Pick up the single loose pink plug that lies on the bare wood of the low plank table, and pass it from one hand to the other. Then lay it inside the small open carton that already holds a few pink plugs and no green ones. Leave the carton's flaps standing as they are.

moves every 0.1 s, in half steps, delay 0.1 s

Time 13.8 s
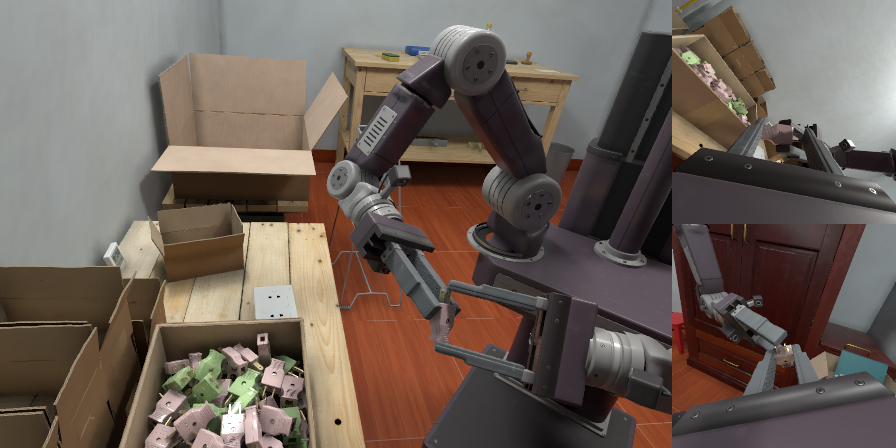C530 R543582345539520410421457457029e555519416 L543581344405498530520423561061e630525339

hold
L502498502502500500531
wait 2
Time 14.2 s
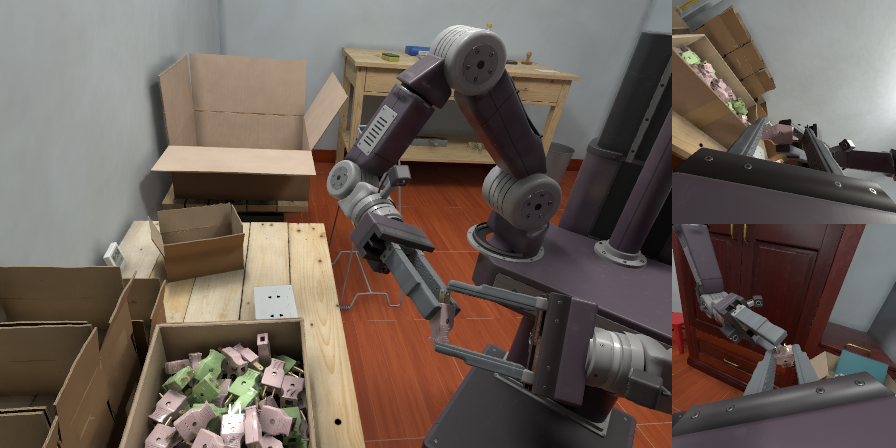C530 R543582345539520410420458457029e555519416 L543581344405498530520423560064e630525339

hold
hold
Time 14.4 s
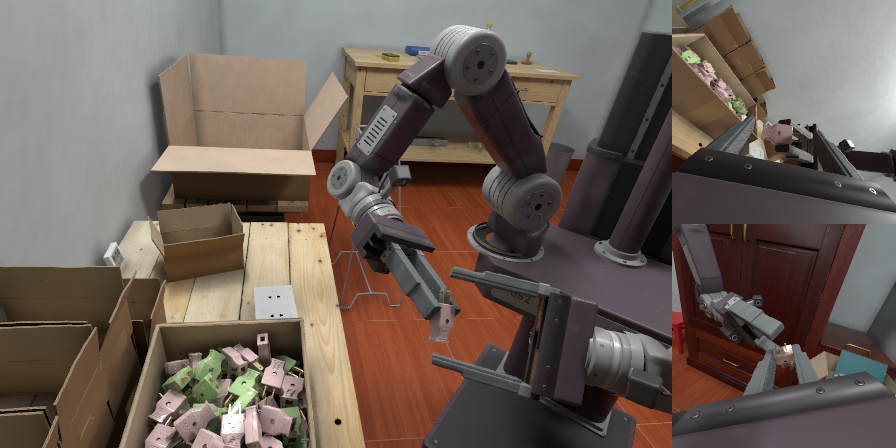C530 R543582345538520410421457457029e555519416 L543581344405498530520423560092e630525339

hold
R496498509500500502500 L512496498
R483498526504498507500 L527494492
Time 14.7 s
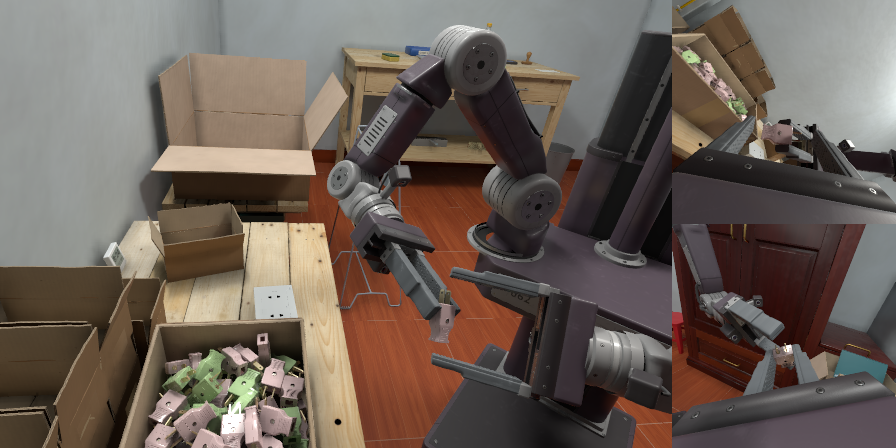C530 R543582345538520410421457457029e555519416 L543581344405498530520422560092e630525339

R468500543509496512500 L544492487
R454504556512494520500 L560492484
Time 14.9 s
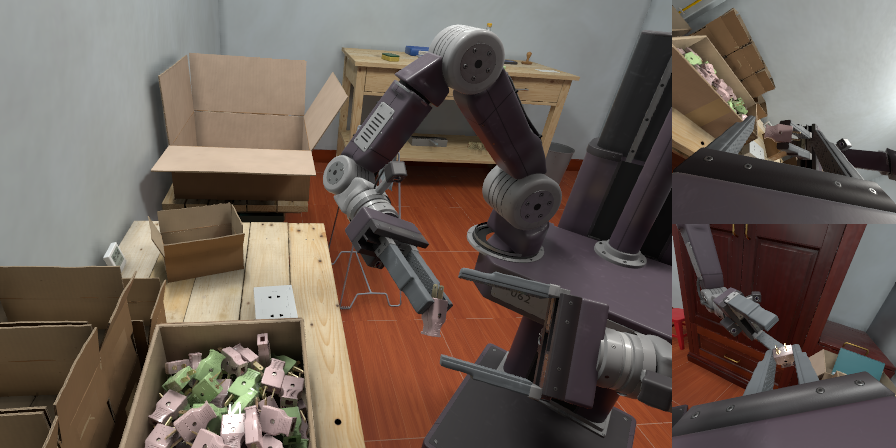C530 R541582349538523411422455455029e555519417 L546581343405498530520422560092e631524338

R446510562515492523500 L563492481
R439512562518492527500 L558494484
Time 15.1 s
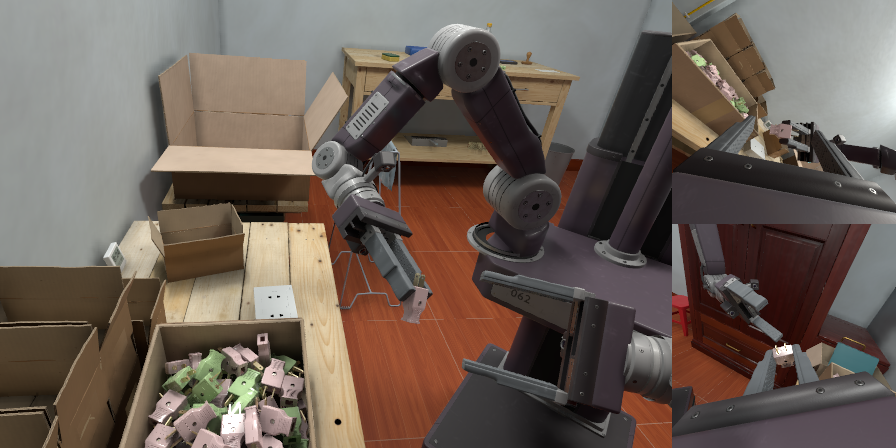C530 R535583355539530413427452451029e555518420 L553580341404498529520422560092e635522337

R437514560518492529500 L546494486
R437516560519490531500 L535494491
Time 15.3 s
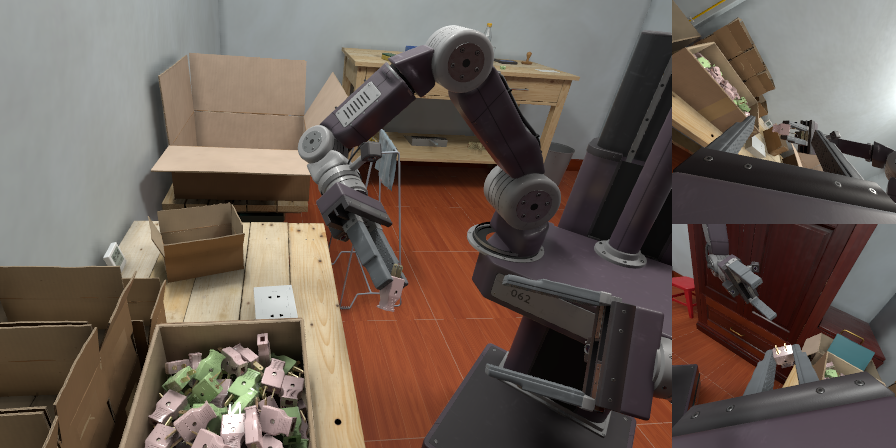C530 R529585362538539416434448446029e554519422 L558579339404498529520422560092e638521335

R437516560519490533500 L522496496
R435516560519490533500
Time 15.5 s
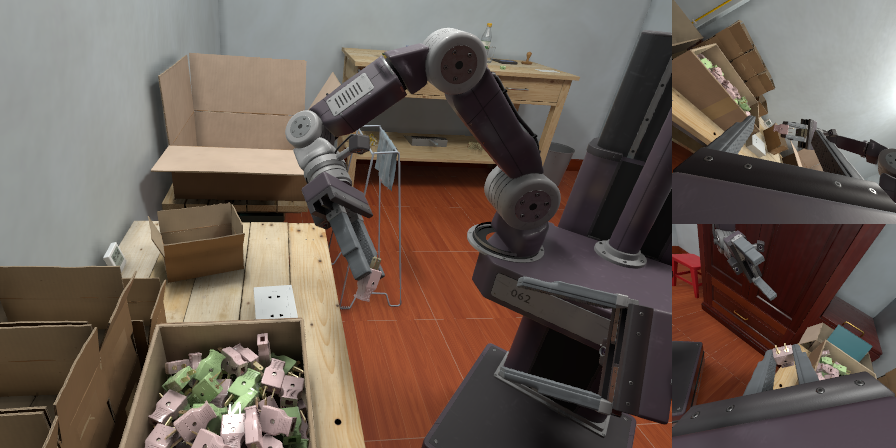C530 R522586368536549421442445440029e552520424 L561579338404498529520422560092e640520334

R435516560521490530500
R433514561521490530500
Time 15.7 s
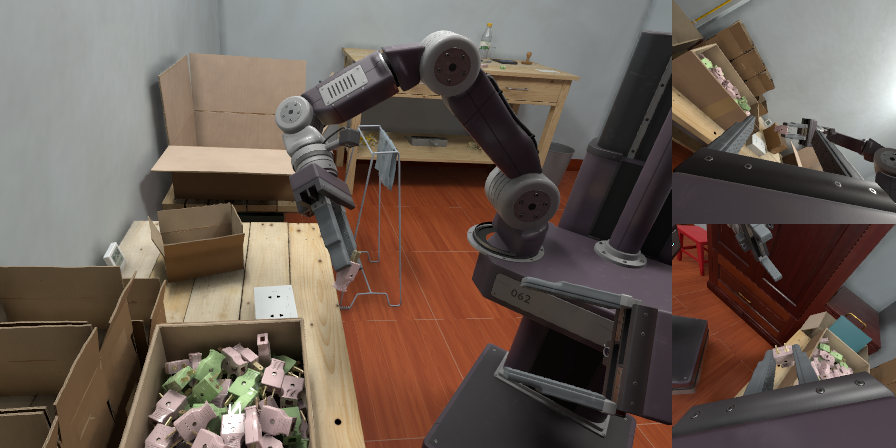C530 R515588375533558426451444434029e551522425 L562579338405498530520423560092e641520334

R433514561519492533500
R433514561519492533500
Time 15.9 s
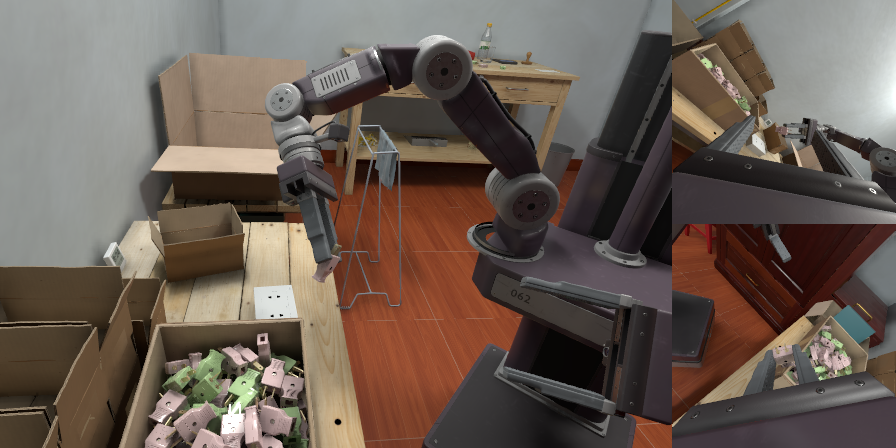C530 R507590381529567431459444428029e548523427 L562579338405498530520422560092e641520334

R433514561519490533500
R433514561519490531500
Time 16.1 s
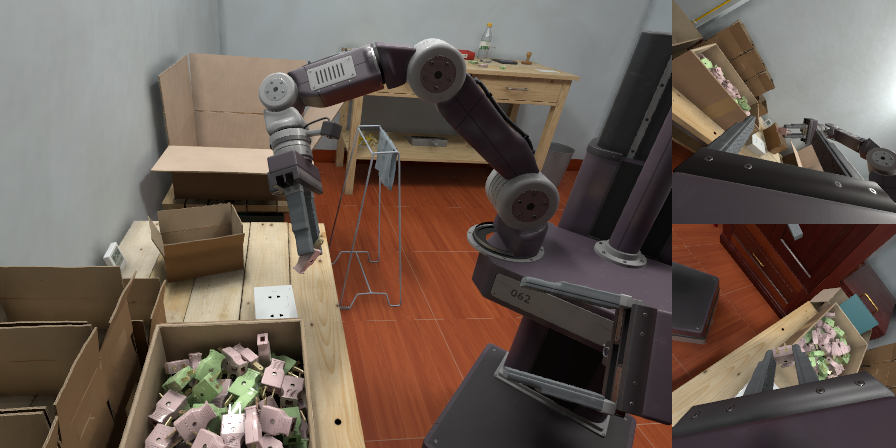C530 R500591388523574437468444423029e547525428 L562579338405498530520423560092e641520334

R433514559521490530500
R433512559521490532500
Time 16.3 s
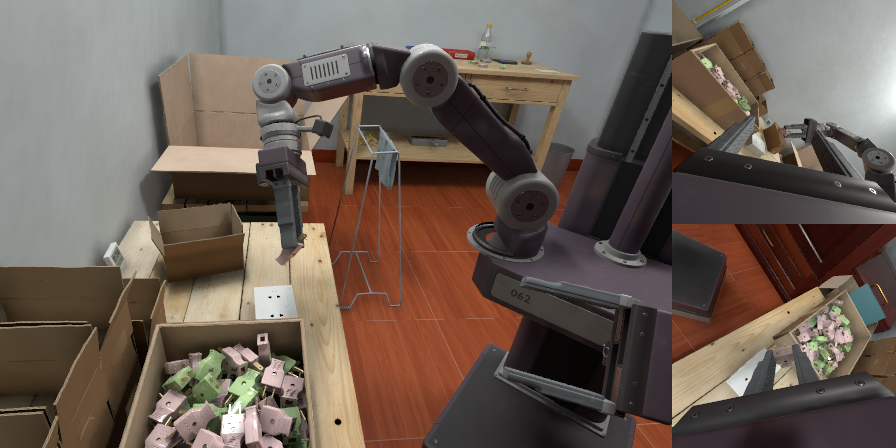C530 R493593394517580443477447419029e545527429 L562579338405498530520423560092e641520334

R431512561519490533500
R431512561519492533500
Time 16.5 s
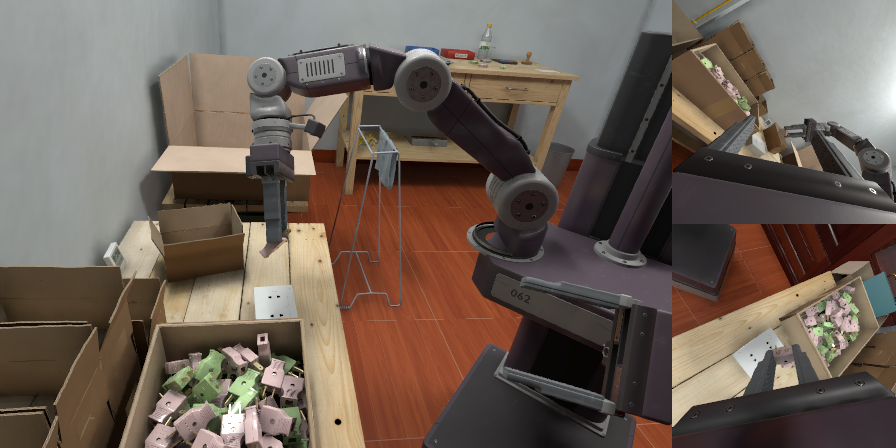C530 R484595402507587451488452413029e542531431 L562579338405498530520423560092e641520334

R431510561519492533500
R429510562521490532500
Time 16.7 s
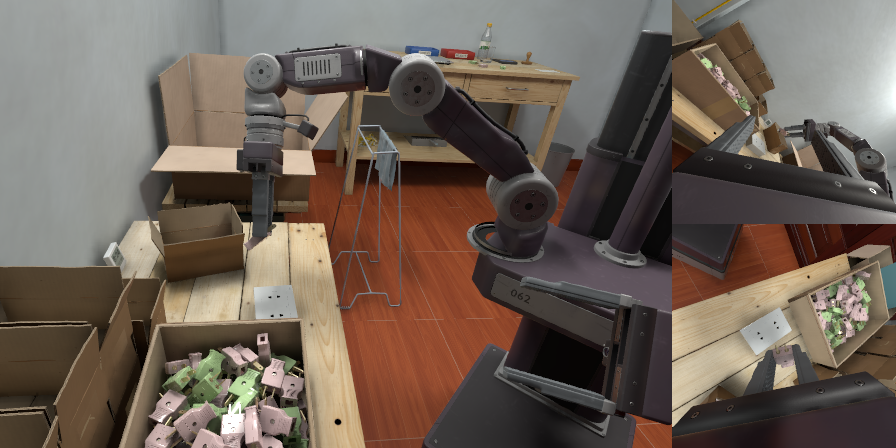C530 R476596409499590457496457410029e541532432 L562579338405498530520423560092e641520334

R429510562521490532500
R429510560519490533500
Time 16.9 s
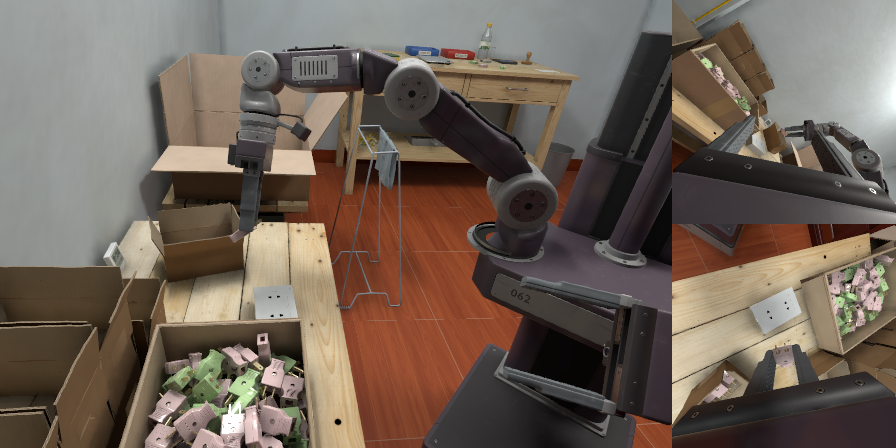C530 R471597414493592462502462407029e540534432 L562579338405498530520423560092e641520334

R429508562519490533500
R429508562521490532500
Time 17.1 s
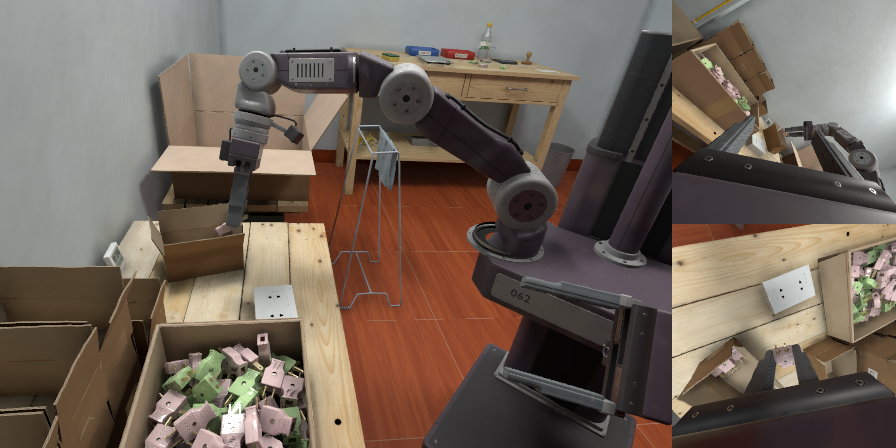C530 R463599420483593468510469405029e538536434 L562579338405498530520423560092e641520334

R429506560521492532500
R429506560519492533500
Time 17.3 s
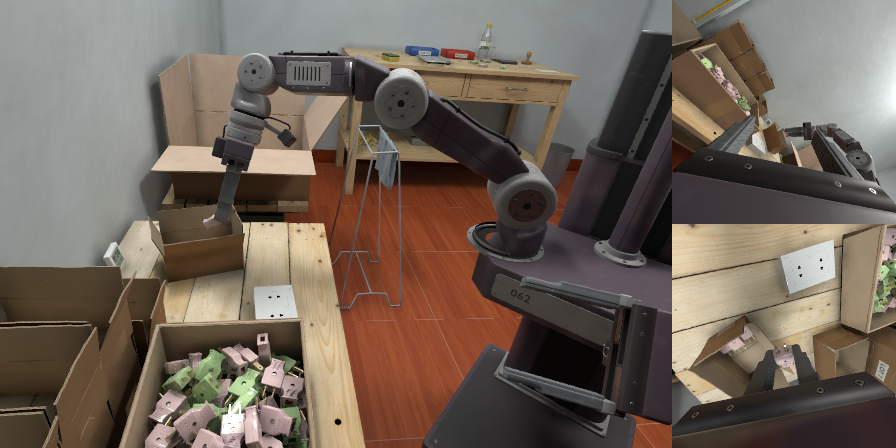C530 R456600427474593474516477404029e537539435 L562579338405498530520423560092e641520334

R434506557519490531500
R441504551516492527500
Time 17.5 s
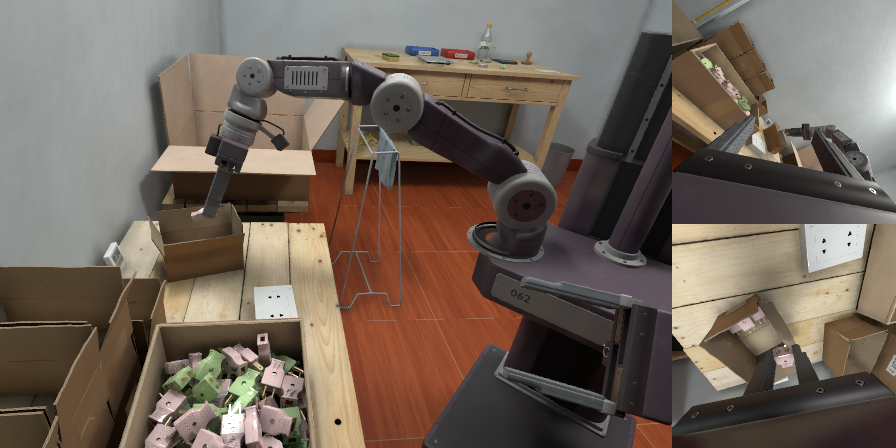C530 R448600433464591479521486403029e536541436 L562579338405498530520423560092e641520334

R453502538513494522500
R467500527510496516500
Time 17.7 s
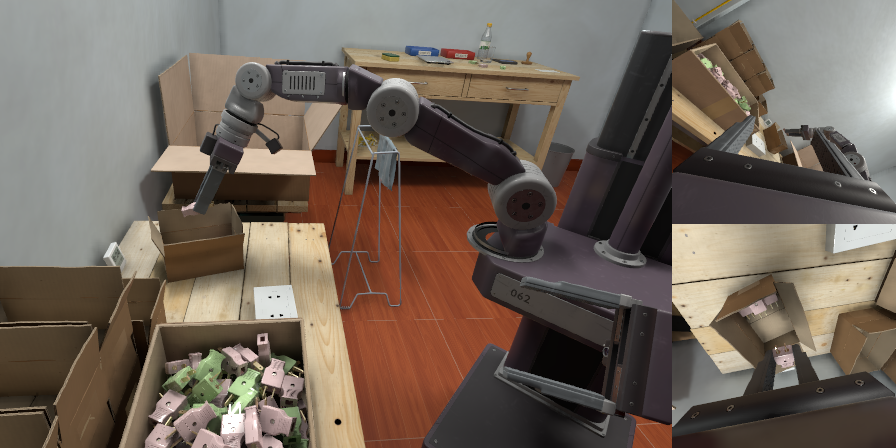C530 R442601438457589483525493403029e534543438 L562579338405498530520423560092e641520334

R481498516506498509500
hold
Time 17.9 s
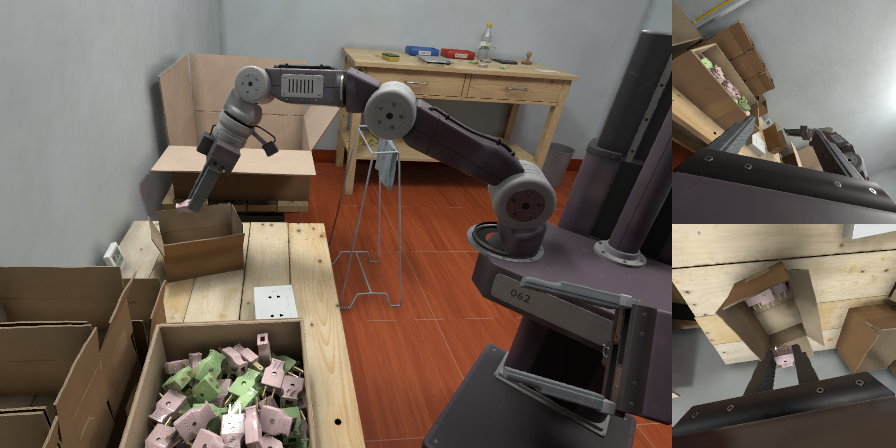C530 R439601440453587485527497404029e534545438 L562579338405498530520423560092e641520334

R500498500500500502500
hold
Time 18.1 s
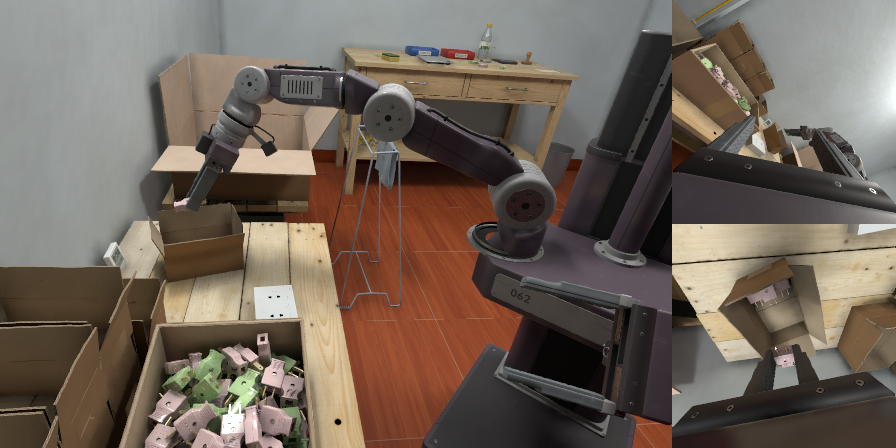C530 R439601441453587485527498404029e533546439 L562579338405498530520423560092e641520334

hold
R505516497500498498500
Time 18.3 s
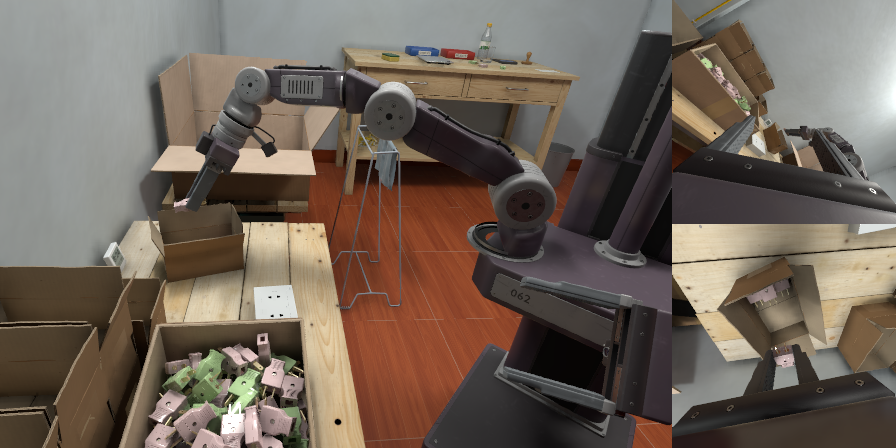C530 R439601441452587485527498404029e534545439 L562579338405498530520423560092e641520334

R507536494499496496500
R505552493497496496500
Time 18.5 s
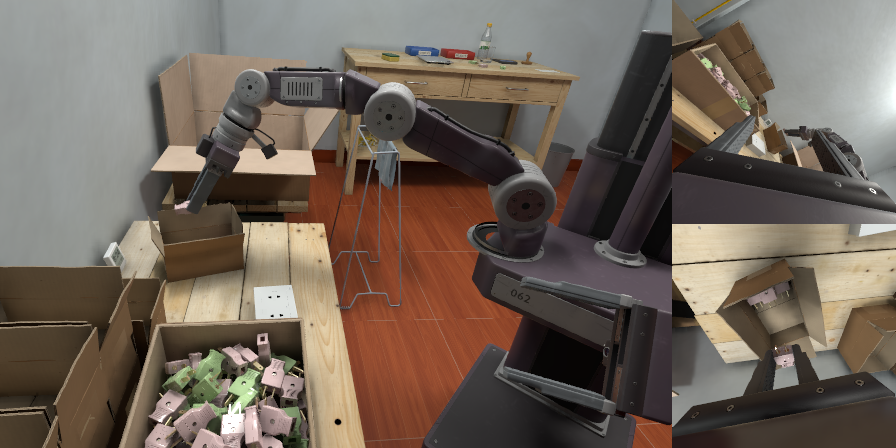C530 R439604440453587485528498404029e534545439 L562579338405498530520423560092e641520334

R502560491497498496500
R499562494
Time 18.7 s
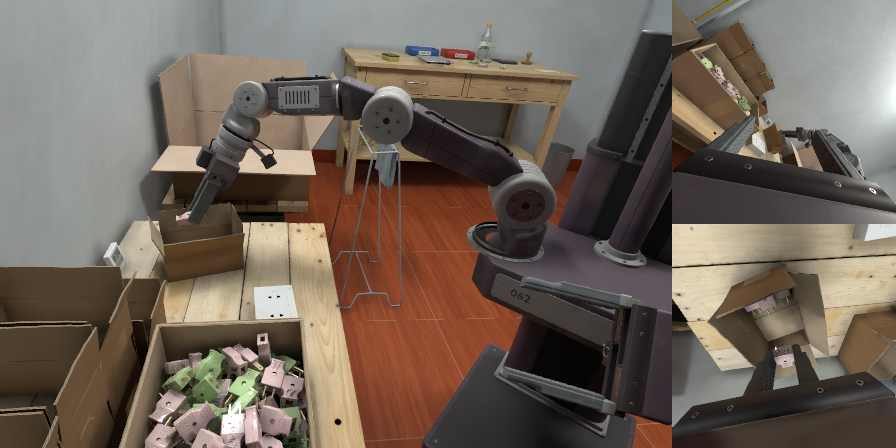C530 R439610439455588483529496404029e533547439 L562579338405498530520423560092e641520334

R493560495
R491558496500500500500
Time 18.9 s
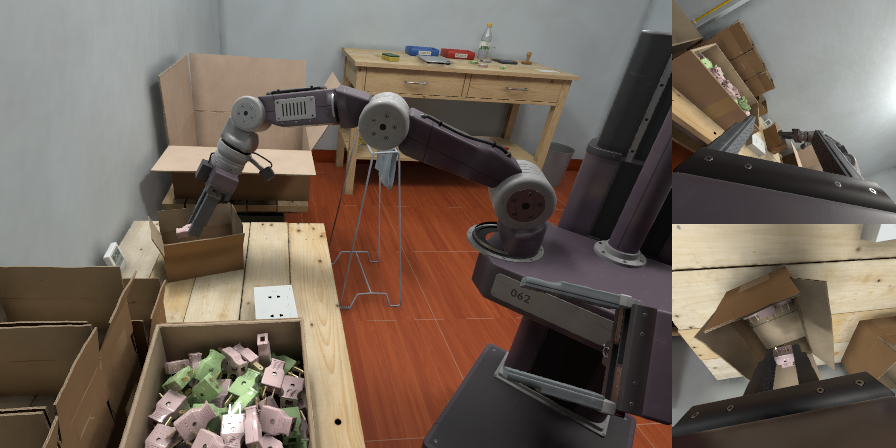C530 R439617439456588483529496404029e532550439 L562579338405498530520423560092e641520334

R491554496
R491544496
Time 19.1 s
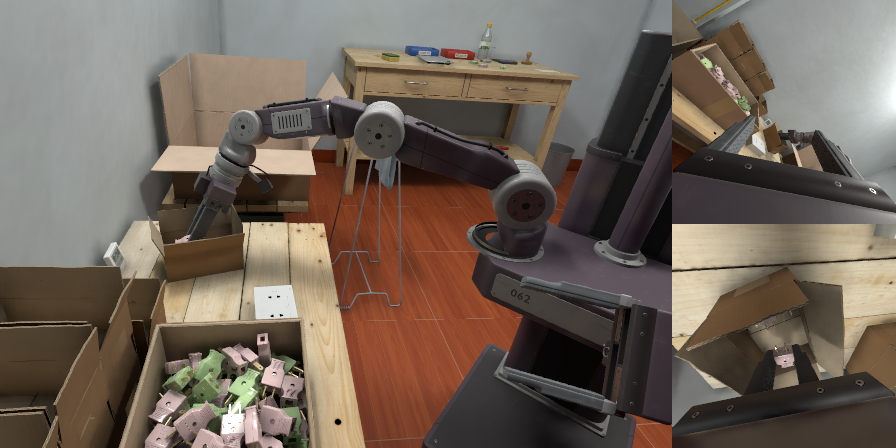C530 R437624438456588483529496404029e530554439 L562579338405498530520423560092e641520334

R493536497
R496526499
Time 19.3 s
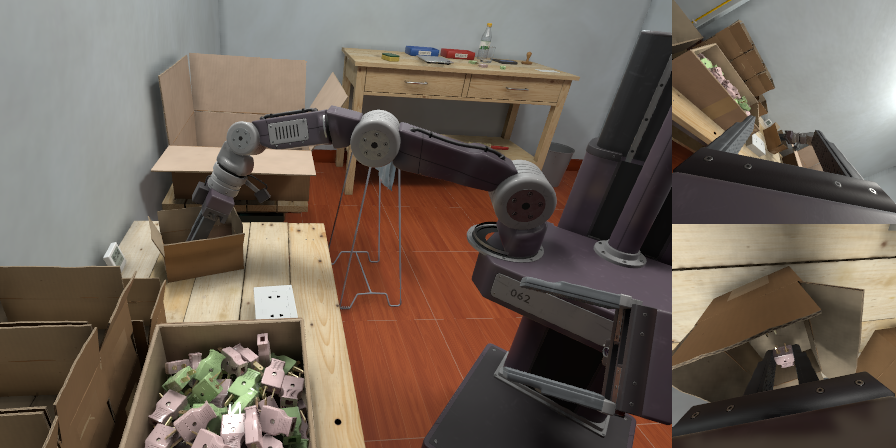C530 R436628438456588483529496404029e529558439 L562579338405498530520423560092e641520334

R496516499
R498508498
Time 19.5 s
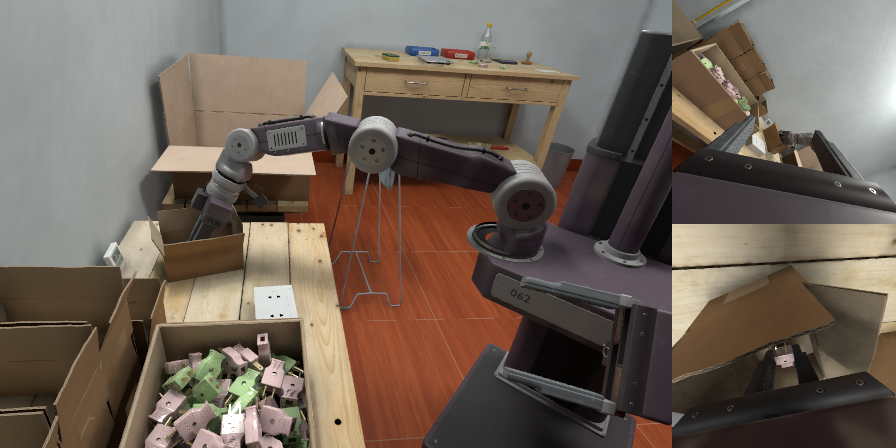C530 R436631438456588483529496404029e528561439 L562579338405498530520423560092e641520334

R500502500
hold
